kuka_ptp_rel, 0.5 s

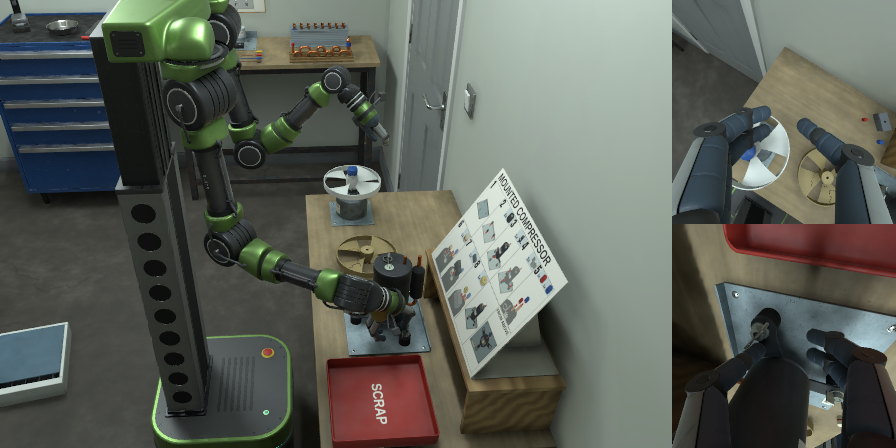R joints 34 0 93 50 -65 126, 515 -363 869, 22 25 -94, -94 -20 -27, 45, tips 0 -29 145, 12 33 147, -12 32 146. L joints -4 4 133 20 -91 118, 542 191 1119, 47 24 -85, 46 -89 0, 29, tips 0 23 146, 12 -22 146, -12 -22 147. Torso joints 711. Base. Camera 285 -1480 2017, 6 81 -59, 100 -7 1

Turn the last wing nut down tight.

R: PTP_REL {A1 2.64, A2 2.74, A3 -3.13, A4 1.09, A5 -1.78, A6 -2.19}
R: GRIP(52.8)
R: SET_thumb({thumb_x 0.0, thumb_y -3.2, thumb_z 0.6})
L: PTP_REL {A1 -0.04, A2 -0.08, A3 0.17, A4 -0.03, A5 -0.04, A6 0.03}
L: GRIP(29.0)
